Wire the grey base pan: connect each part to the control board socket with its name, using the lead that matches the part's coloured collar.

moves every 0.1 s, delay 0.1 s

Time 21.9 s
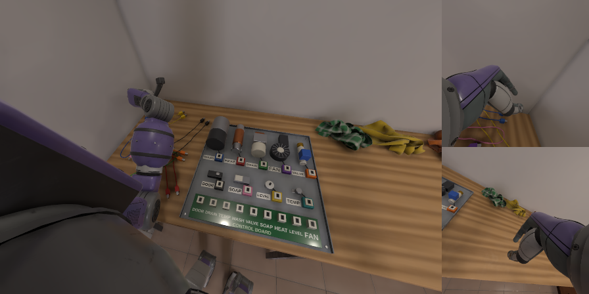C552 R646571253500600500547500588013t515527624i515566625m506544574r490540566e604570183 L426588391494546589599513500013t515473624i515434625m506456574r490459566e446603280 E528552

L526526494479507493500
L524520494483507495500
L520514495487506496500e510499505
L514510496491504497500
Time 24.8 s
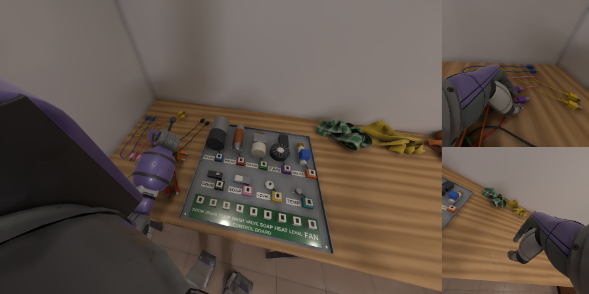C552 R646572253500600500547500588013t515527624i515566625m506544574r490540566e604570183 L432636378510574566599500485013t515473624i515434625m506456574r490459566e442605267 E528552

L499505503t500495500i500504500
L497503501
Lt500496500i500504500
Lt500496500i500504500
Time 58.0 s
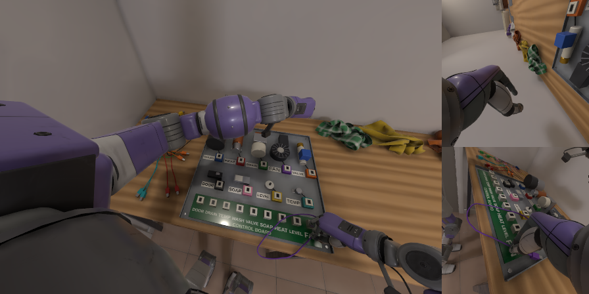C552 R575634268493600496443499582000t515539626i517550625m506544574r490540566e585588179 L571587367523545586403506523012t515473624i515434625m507457575r490459566e464572321 E528552

R513465500t501509496i501492497m500500499r500500499
R525457501t501512495i502486495m500500497r500500497e520486506
R533457502t502515495i503484494
R524472502t502516495m500500497r500500497
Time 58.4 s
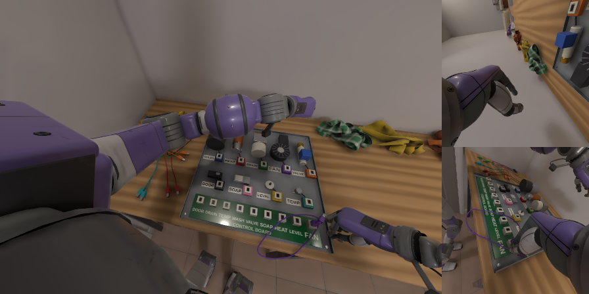C552 R582620268493600495442500582000t514539625i517549625m506544573r490540564e591583181 L571587367524545586403506523012t515473624i515434625m507456575r490459566e464572321 E528552

R509490500m501500497r500500497
Rt501504499i500502501m501500497r500500497
Rt501503499i500503501m500500499r500501499
Rt501502499i500503501m500500502r500500502
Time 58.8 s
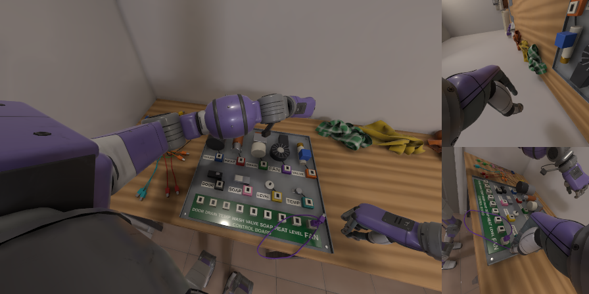C552 R586615268493600495442500582000t514539626i517550625m507544569r490540561e595580182 L571587367523545586403506523012t515473624i515434625m507456575r490459566e464572321 E528552

Rt500504498i500499499m500500503r500500504
Rt501506498i501497499m500500502r500500503
R500501500i501496499m499500500r500501500
Rt501503499i500501500m499500500r500500499
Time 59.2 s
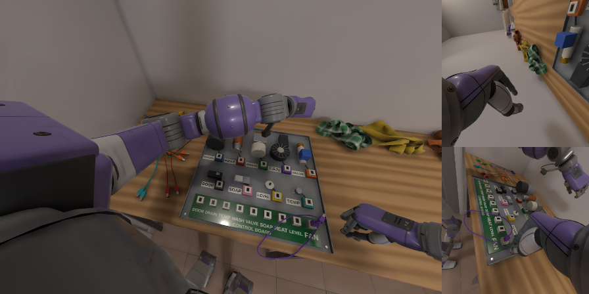C552 R586615268493600495442500582000t514539625i518550625m506544571r490541564e595580182 L571587367523545586403506523012t515473624i515434625m507457575r490459566e464572321 E528552

R500501500m500500501r500500501
Rt501505498i500499499r500499501
Rt500503499i500501500
Rm500500501r500500501
Rm500500501
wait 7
Rr500500501
Ri500502500
Rm500500501
hold
hold
hold
hold
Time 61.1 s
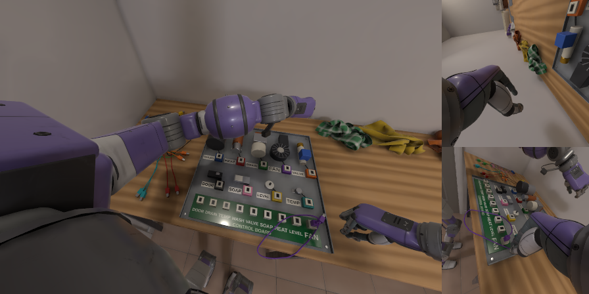C552 R586615268493600495442500582000t514539625i518550625m506544573r490541565e595580182 L571587367523545586403506523012t515473624i515434625m507456575r490459566e464572321 E528552

hold
hold
hold
hold
hold
Rt501503499
hold
hold
Rt500503499
Rt500504499m500500499
Rr500500499
hold
hold
hold
hold
hold
Rt501503499
hold
Rt500503499
hold
Rt500504499
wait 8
Rt501503499
hold
hold
hold
Rt500504499
hold
Rm500500499
hold
hold
Ri500502500
hold
hold
hold
hold
Rm500500501
Rt500503499i500502500
R491500497500494500500t500501499i500504501
R478500492500485500500t500495499i499510501
R467506487500478500500t501490499i499516501m500500501r500500501
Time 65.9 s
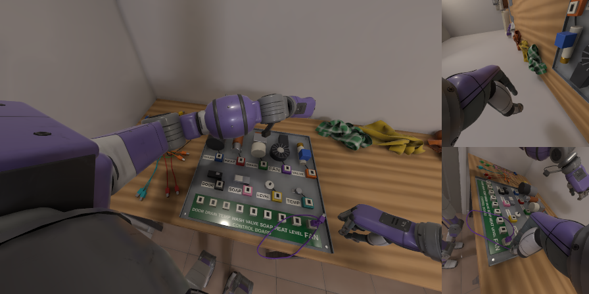C552 R584615267493600494438500578000t514538624i518550625m506544573r490541565e595580182 L571587367523545586403506523012t515473624i515434625m507456575r490459566e464572321 E528552

R461514485500475500500t501489500i498516500
R461524487500476500500i498510499
R465531491501480500500t500497500
R475534495500487501500
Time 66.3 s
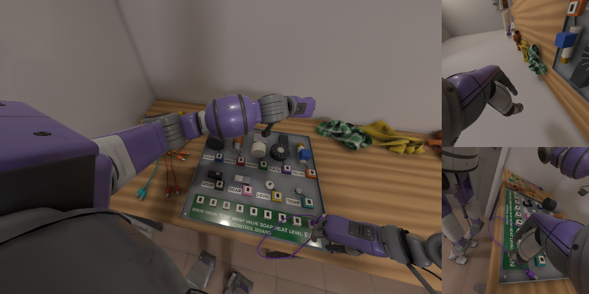C552 R569622262496600493415501553012t515527624i516565626m506544574r490541566e594582183 L571587367523545586403506523012t515473624i515434625m507456575r490459566e464572321 E528552

R488531498500494501500t500501500
R498526500
R501522500e491508500
R500516501e492506500
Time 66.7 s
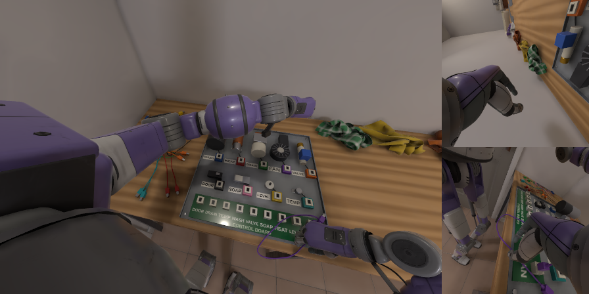C552 R564635261496600493411500545012t515528624i515566626m506544574r490541566e590586184 L571587367523545586403506523012t515473624i515434625m507456575r490459566e464572321 E528552

R500511501t500499501i500499500e495504500
R500506500t500503500i500495500
Rt500504500
Rt500505500
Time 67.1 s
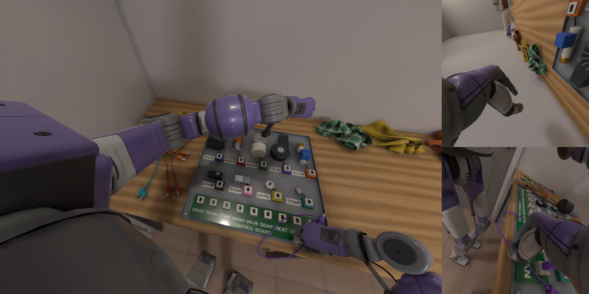C552 R564638262495600493411498545009t515529624i516563626m506544574r490541566e588588184 L571587367523545586403506523012t515473624i515434625m507456575r490459566e464572321 E528552

Rt500504500i500495500
Rt500504500i500495500
Rt500504500i501494500
Rt500504500i501492499
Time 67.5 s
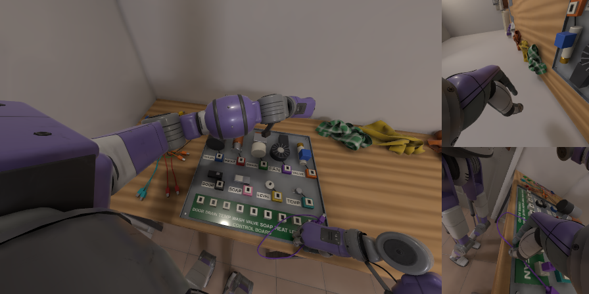C552 R563637262494600493411498545003t515534624i515561627m506544574r490541566e588588184 L571587367523545586403506523012t515473624i515434625m507457575r490459566e464572321 E528552

Rt500504500i501491499
Rt500504500i501490498
Rt500504500i501489498
R503503498t500505500i502489497
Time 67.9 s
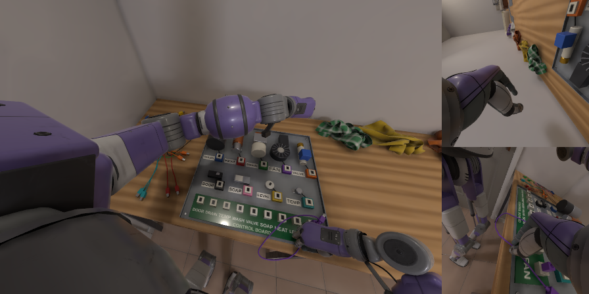C552 R563637262494600494411498545000t515539624i516557627m506544574r490541566e588588184 L571587367524545586403506523012t515473624i515434625m507456575r490459566e464572321 E528552

R503497498t500505500
R504486500i501494498
R506473501t501506498i501491498
R505475501t501510496i502487496m500500497r500500497
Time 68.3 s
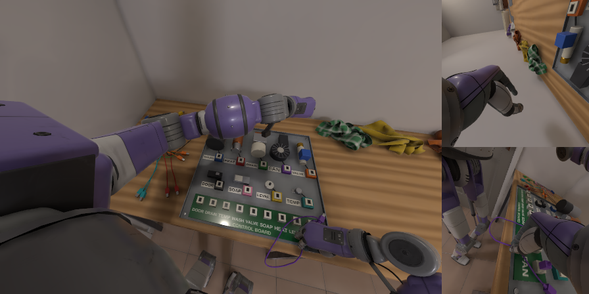C552 R564634261495600493411499546000t515540625i516555626m506544574r490541566e589587184 L571587367523545586403506523012t515473624i515434625m507456575r490459566e464572321 E528552

R503487501t501508497i502489497
Ri501491497m500500497r500500497
R500500500t500509497i500492497m500500497r500500497
Rm500500497
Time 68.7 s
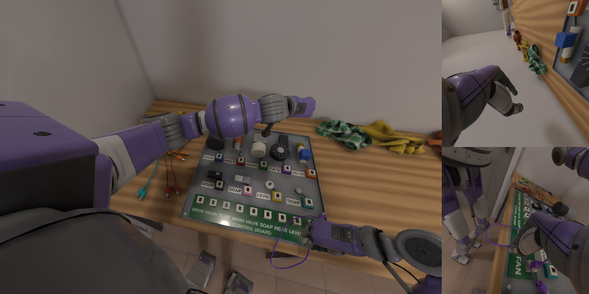C552 R566629262496600493411500546000t515538625i517552626m506544571r490541563e591585184 L571587367523545586403506523012t515473624i515434625m507456575r490459566e464572321 E528552

Ri501493498m500500497r500501497
Rt500511497i501492497
R506493501501501499500
R519477505502503498500
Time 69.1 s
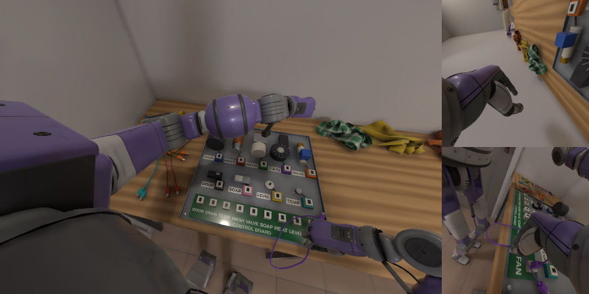C552 R566629262496600493411500546000t515539625i516553626m506544568r490542560e591585184 L571587367523545586403506523012t515473624i515434625m507457575r490459566e464572321 E528552

R533460511504506496500i502490497
R543448518506508495500
R548445525507509494500t501510497m500500499e521483515
R552447531508510493500t501511497i502489496e520486522
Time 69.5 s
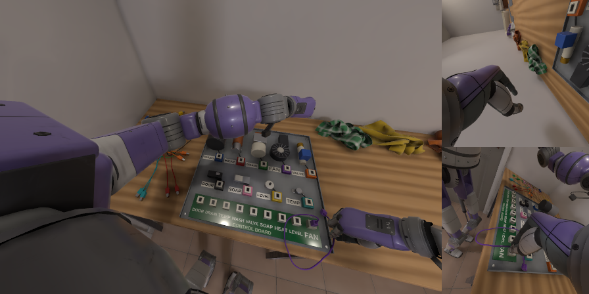C552 R580611268501600500416501554000t515539625i517553626m506544568r490542559e598579185 L571587367523545586403506523012t515473624i515434625m507456575r490459566e464572321 E528552

R555456537509511493500t501512496i502488496m500501498r500501499
R562465545510512492500t501513496i502486495m500501498r500501498
R565477550510512492500t501514495i502485494m500501497r500501497
R565491552509512492500t501514495i502485494
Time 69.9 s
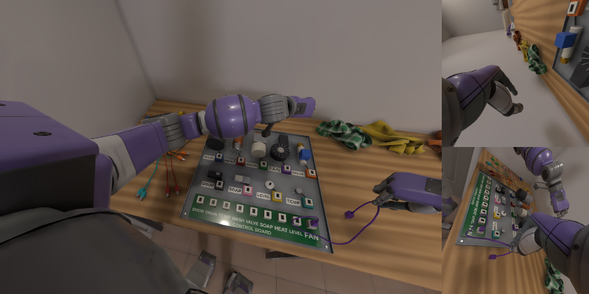C552 R605594284513599512425502567000t515541625i518551626m506545565r490543558e606573197 L571587367523545586403506523012t515473624i515434625m507456575r490459566e464572321 E528552

R562502550509512492500m500500498
R557512548509511492500
R549521541507508493500i497489495
R538531530
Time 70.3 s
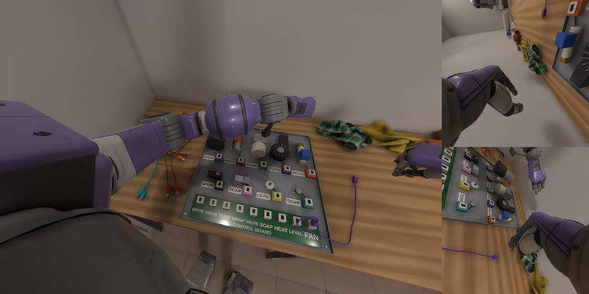C552 R630595305524595520437500578000t513544624i523547625m506545563r490543556e608572214 L571587367523545586403506523012t515473624i515434625m507456575r490459566e464572321 E528552

R526538518i496492496
R512546508i498491496
R497549499i499490496
R483551489t506508498i501492497m500501499r500501499
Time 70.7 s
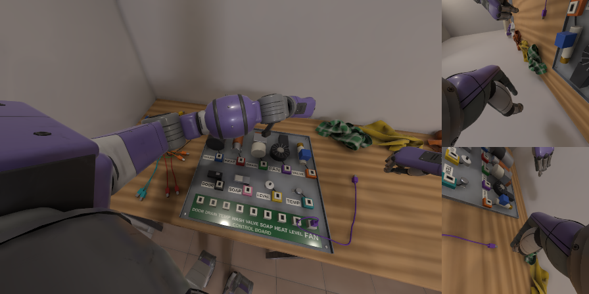C552 R639611311527594521438500579000t509544623i517550625m506545563r490543556e606573223 L571587367523545586403506523012t515473624i515434625m507457575r490459566e464572321 E528552

R474547482t506502499i501497499m500500501r499500500
R467542479t505502499i501498499m500499503r500499502
R466535478m500499504r500498504
R468526480i501498499m500499504
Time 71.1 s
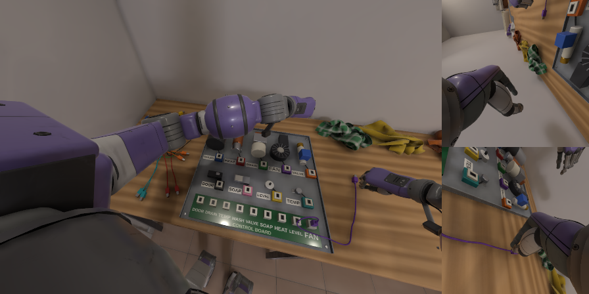C552 R628629304527594521439500579000t510543623i518550625m506544565r490542557e600583214 L571587367524545586403506523012t515473624i515434625m507456575r490459566e464572321 E528552

R475517484
R488507492t504503499r500500501
hold
Rt504502499
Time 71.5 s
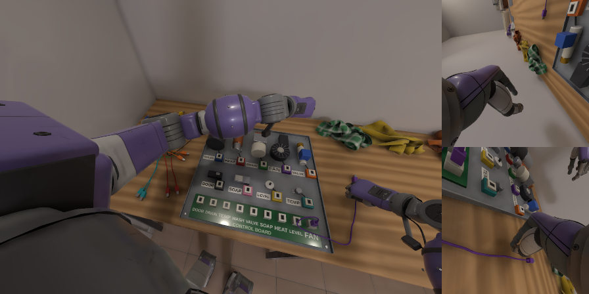C552 R620635299528594521439500579000t510543623i519550625m506544568r490541560e596587204 L571587367524545586403506523012t515473624i515434625m507456575r490459566e464572321 E528552

hold
hold
R500495500i501499500
R500490500t503498500i501502501m500500502r500500501
R500484500t503489501i500511502m500500504r500499504
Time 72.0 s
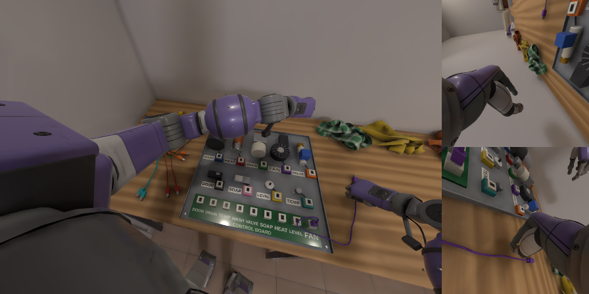C552 R620635299527594521438500579000t511542623i519550625m506544568r490541560e596586204 L571587367523545586403506523012t515473624i515434625m507457575r490459566e464572321 E528552

R500479500t503483501i499517501m500500506r500499505e503497500
R501469501499502501500i498516500r500499505 L498499501499501501500
R502462502498507503500i498509499 L496497502498502501500
R503464502495516506500t500497500i498503499 L495495503498503501500
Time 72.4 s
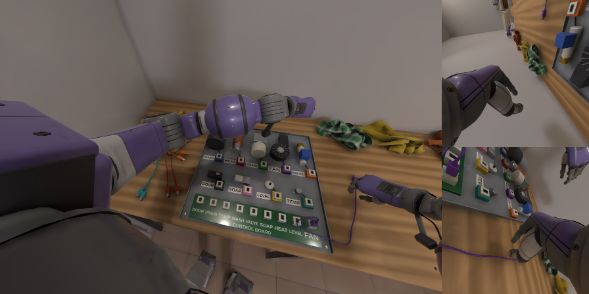C552 R620626299527594521439500579011t514528624i518565626m506543573r490540565e598585204 L571587368524546586403506524012t515473624i515434625m507456575r490459566e463572321 E528552

R504471503492524509500i498500500 L494495504498503502500
R504480504492529510500t500501500 L494494504498503502500
R504485504494531509500 L493495504498502502500
R504489503495531509500 L493494504498502501500
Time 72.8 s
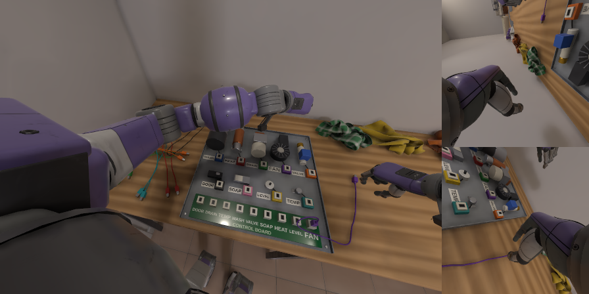C552 R622613300520598504466503594015t514526624i516568626m506544574r490540566e601582208 L569585369526548583404505528012t515473624i515434625m507456575r490459566e460567324 E528552

R505491503497532508500t501501501i499499500 L493494504498503501500
R505494502498532508500 L494494504498503501500
R505495502500532507500 L494495504498502502500
R505496502501531506500 L494495504498502502500
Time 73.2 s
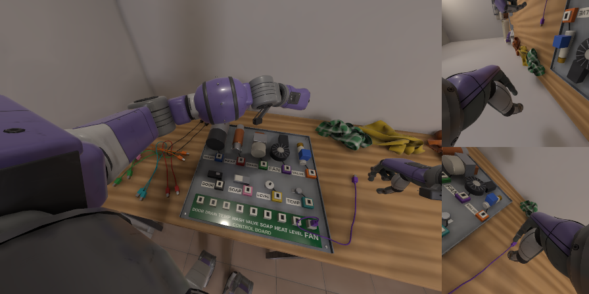C552 R623609300507599493511506599014t515527624i515567626m506544574r490540566e599583213 L566583370528551581405504531012t515473624i515434625m507457575r490459566e457563326 E528552

R505497502502531506500e488511510 L494494504498502501500
R504499501504531505500 L494494504498502501500
R504500500506532504500 L493495504498502501500
R504501500507533504500 L493494504498502501500
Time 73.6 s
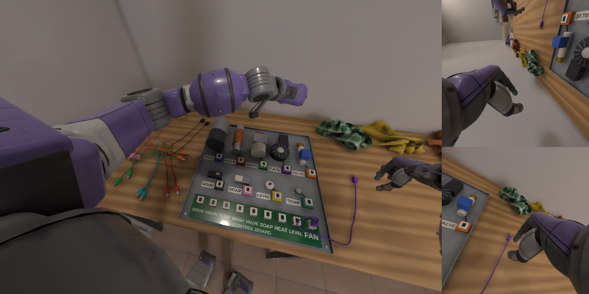C552 R625608301495600495552506585013t515527625i515567626m506544574r490540566e595587216 L563580372530554579406503533012t515473624i515434625m507457575r490459566e455559328 E528552

R505502500508532504500 L493494504498503501500
R504504501509530503500 L494495504498503502500
R503505501511530501500 L494495504
R503506500512531501500 L494495504498502501500
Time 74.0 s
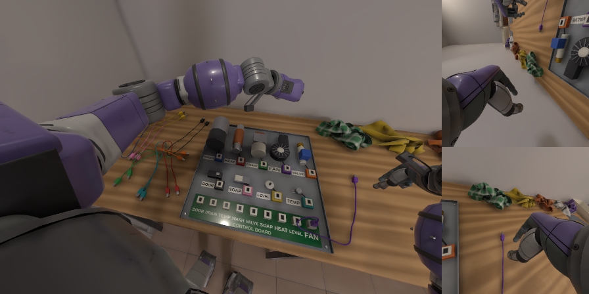C552 R626609302491599510584502553013t515527625i515567626m506544574r490540566e588593219 L561578373531556576407502537012t515473624i515434625m507456575r490459566e452555329 E528552

R503506499513530501500 L494494503498502501500
R502508500515529500500 L494494504498502501500
R502511501516528499500 L494494504498503501500
R502513501517528498500e469513502 L493495504498503502500
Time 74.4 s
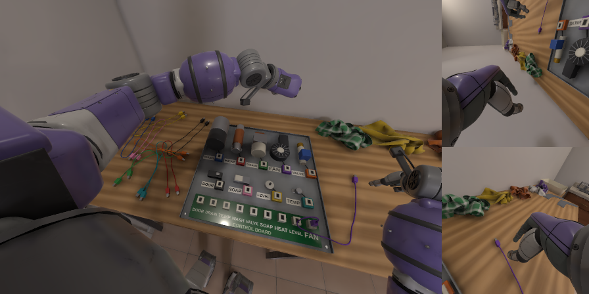C552 R628611302499595532599497513013t515527625i515567626m506544574r490540566e576599221 L558576375532559574408501539012t515473624i515434625m507456575r490459566e450551330 E528552

R502514501518527498500e479508496 L493495504499502502500
R502518501519526497500e488505491 L494495504498502502500
R503522502520525497500e491504492 L494494504498503501500
R502528504516518498500e494503495 L495496503498503501500
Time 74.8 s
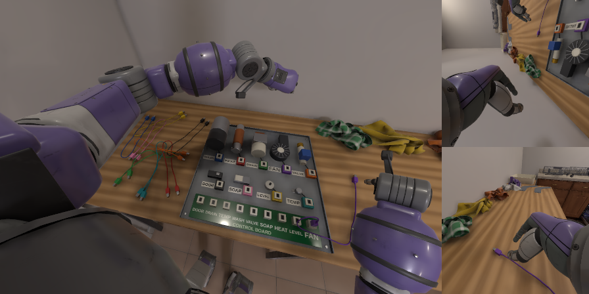C552 R630617304518584552596496473013t515527625i515567626m506544574r490540566e567603220 L556574376534561571410500543012t515473624i515434625m507456575r490459566e449548331 E528552

R502530505511512498500e498501497 L495495504498503501500
R503527504e500500499 L497496502498502502500
R503523503502502500500e500500501 L499498501
R502513502 L500500500
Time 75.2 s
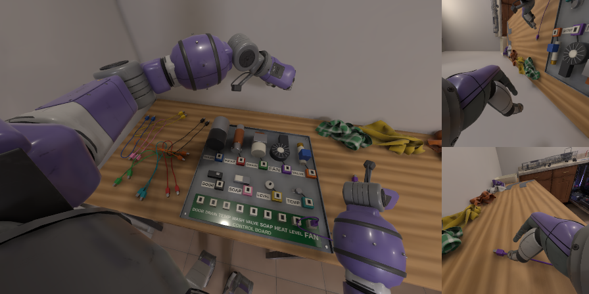C552 R631628306531573560589500454013t515527625i515567626m506544574r490540566e565604219 L554572378535564568411500546012t515473624i515434625m507457575r490459566e448546331 E528552

L500500500500501500500
hold
hold
L500500500
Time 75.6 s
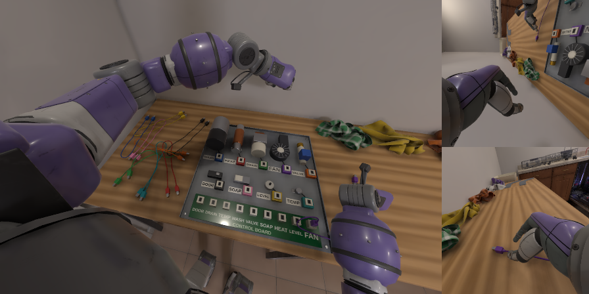C552 R631631306531573561589500454013t515527625i515567626m506544574r490540566e565604219 L554572378536565568412500547012t515473624i515434625m507456575r490459566e448545332 E528552

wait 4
R506504511500499500500
R511509521
R512513524500498500500
R509515519e511493516
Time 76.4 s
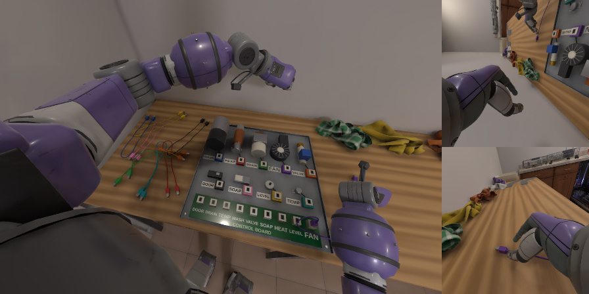C552 R634633310531573561589500455013t515527625i515567626m506544574r490540566e567603223 L554572378536565568412500547012t515473624i515434625m507456575r490459566e448545332 E528552

R506513512e510494510
R504509505t500503500i500495500
R501505502t500506500i500493500
Ri501493500
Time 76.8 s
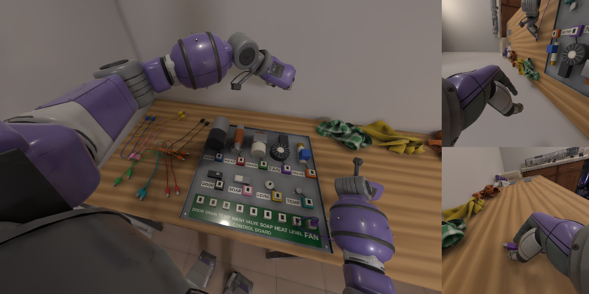C552 R637638316530573561590500456012t515528625i515566626m506544574r490540566e570600228 L553572378536565568412500547012t515473624i515434625m507456575r490459566e448545332 E528552

Rt500505500i501492500
Rt500505500i501492500
Rt500503499i501495499
Rt500505498i501493497r500500499
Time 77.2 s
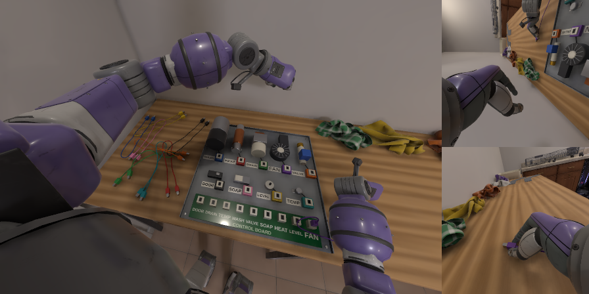C552 R637639316530573561590500456004t515533625i516559627m506544574r490540566e570600229 L554572378536565568412500547012t515473624i515434625m507457575r490459566e448545332 E528552

Rt500509497i501489496m500500497r500500497
Rt500508498i501494497
Rm500500497r500500497
Rt500507498m500500497r500500497
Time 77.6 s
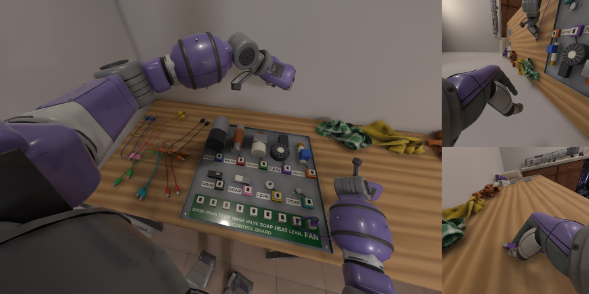C552 R637639316530573561590500456003t515532625i516557626m506544572r490540564e570600229 L554572378536565567412500547012t515473624i515434625m507457575r490459566e448545332 E528552

Rm500500497
hold
R500499500m500500498r500501498
R499494500
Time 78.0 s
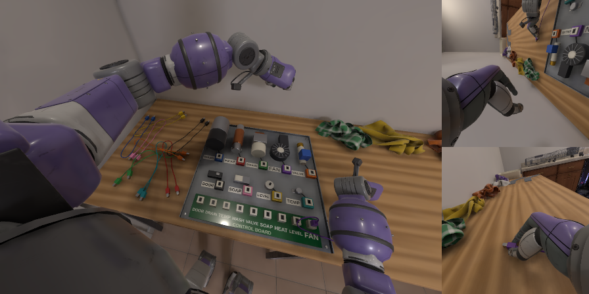C552 R637639316530573561590500456003t516533624i516558626m506544569r490540561e570600229 L554572378536565568412500547012t515473624i515434625m507456575r490459566e448545332 E528552

R498487499
R496478497
R493470496500500499500
R490462498500498497500
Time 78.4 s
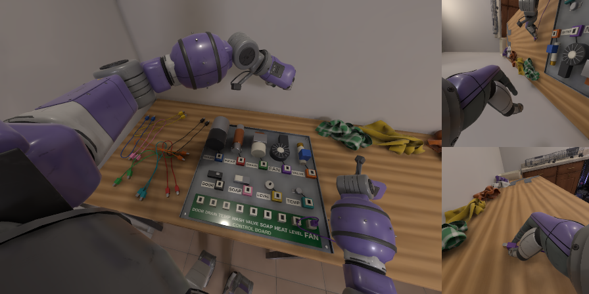C552 R636634316530573561590500456003t515533624i516558626m506544568r490541559e570601228 L554572378536565568412500547012t515473624i515434625m507457575r490459566e448545332 E528552

R488460501500496495500t501507498i501493498e503500493
R485466502499490488500t501508498i501492497m500500499r500501499e506501485
R482473503499484480500t501509498i501491497m500501498e506502474
R480480503499481475500t501510497i501489496m500500497r500501498e507502469
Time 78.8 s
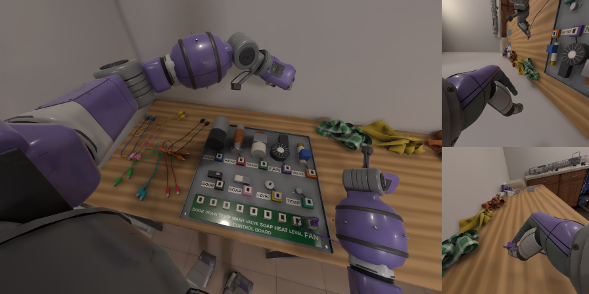C552 R631618316532571563592492462003t515533624i516558626m506544567r490541559e570601224 L554572378536565568412500547012t515473624i515434625m507457575r490459566e448545332 E528552

R480483504499480474500t502511496m500500497r500501498
R479487504497480475500t501513496i502487496m500500497r500501498
R480489504497480475500m500501498
R480490503496480475500t501512497r500500499
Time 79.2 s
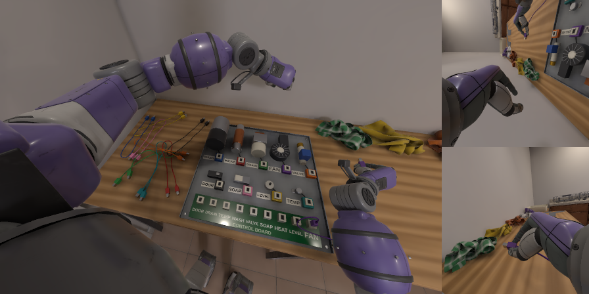C552 R623610317537560571590458489002t516534624i516558626m507544564r490543557e573601212 L553572377536565567412500547012t515473624i515434625m507457575r490459566e448545332 E528552

R480492503496480475500
R481493504495481475500e519489482
R481494504495481475500 Le499496501
R481494504494481475500
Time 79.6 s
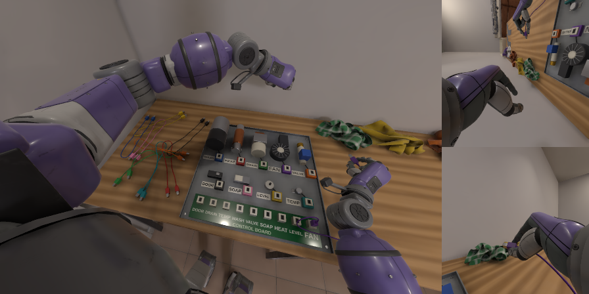C552 R614606319536552577568429516003t515533624i516557626m507545563r490543556e579598203 L553572377536565567412500547012t515473624i515434625m507456575r490459566e448545332 E528552

R481495503494481476500
R481496503493481475500
R481496504493481475500
R481497504493481475500
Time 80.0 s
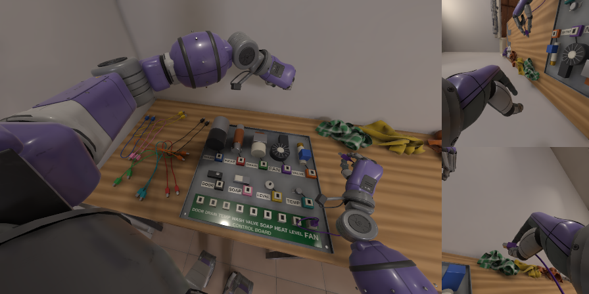C552 R606604320532547582532413537003t515533624i516557626m507545563r490543556e587592198 L553572377536565568412500547012t515473624i515434625m507456575r490459566e448544332 E528552

R482498504493482476500
R482499504492482475500
R481499505491482475500
R480499505491481475500
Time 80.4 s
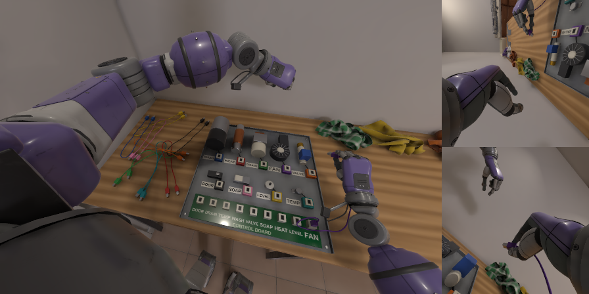C552 R598603322527545585488414550003t515533624i516557626m507545563r490543556e596585197 L553572377536565568412500547012t515473624i515434625m507456575r490459566e448544332 E528552

R479500505491481475500
R480502504491482476500
R480503504490482476500
R480504505490482476500
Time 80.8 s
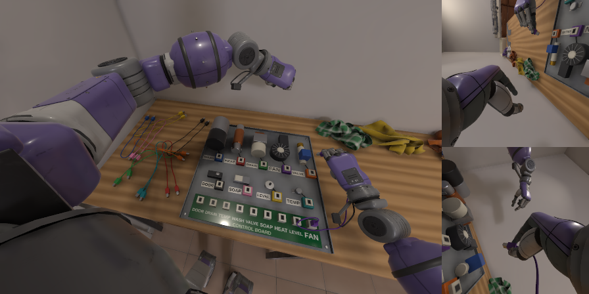C552 R589604324522548585446433551003t515533624i516557626m507545563r490543556e606575201 L553572377536565568412500547012t515473624i515434625m507457575r490459566e448544332 E528552

R480506505490482477500
R479509505489481476500
R479511505488481476500
R479516504488482477500
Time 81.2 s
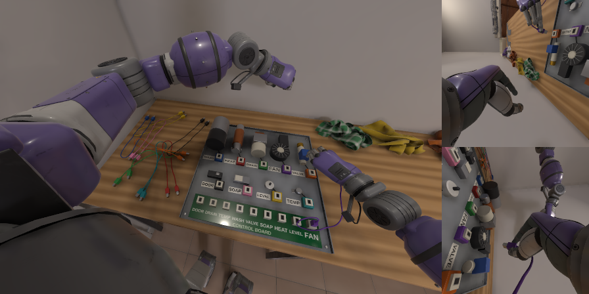C552 R580607326518553583415465540003t516534624i516557626m507545563r490543556e614561212 L553572377536565568412499547012t515473624i515434625m507457575r490459566e448544332 E528552

R479521504488484478500
R483529503491489485500
R485534503495494492500
R490533501t500511497
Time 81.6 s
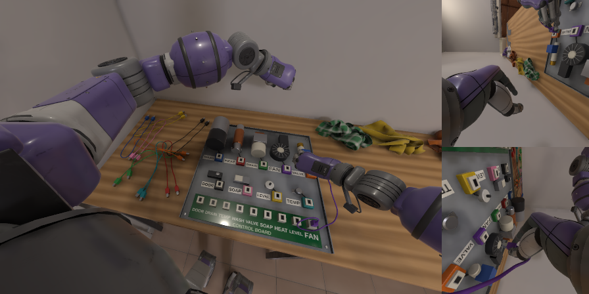C552 R573615328517560578403497523003t516534624i516557626m507545563r490543556e616548228 L553572377536565568412500547012t515473624i515434625m507456575r490459566e448544332 E528552

R495524500t500510497i502489496
R498513500t500506499i501492498m500500501
R499505500500499500500m500499502r500499502
Rm500499503
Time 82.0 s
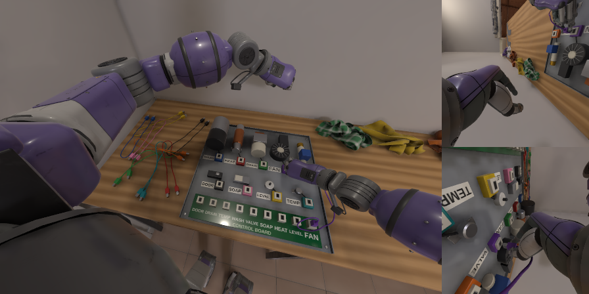C552 R570626328517561577402500522003t515533625i516557626m507545563r490543556e613555231 L553572377536565568412500547012t515473624i515434625m507456575r490459566e448544332 E528552

Rr500499503
R500500500
hold
R499499500498500500500
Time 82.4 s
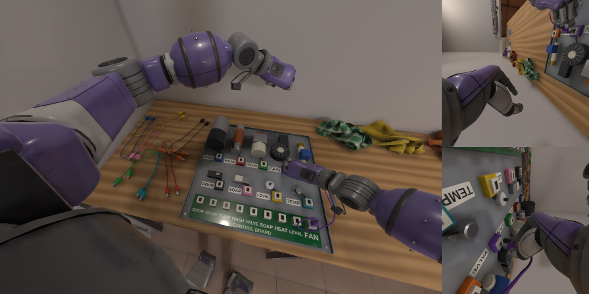C552 R570626328516561577402500521003t515532625i516557626m507544566r490542559e613554232 L553572377536565568412500547012t515473624i515434625m507456575r490459566e448544332 E528552

R497499501492498500500
R499499501489497499500
R502501501t501509497m500500501
R502504500t501508498
